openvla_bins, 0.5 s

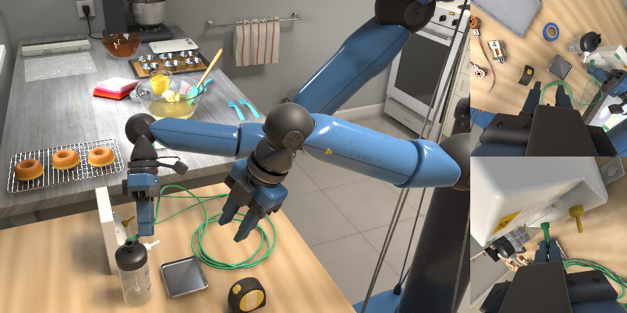R -195 162 943, 6 99 -9, 7 9 99, 8. L -1 126 778, -38 77 52, -65 -62 44, 32. Camera 1536, 0 -85 -53

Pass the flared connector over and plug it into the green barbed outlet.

127 128 127 128 128 128 87 128 128 128 128 128 128 88
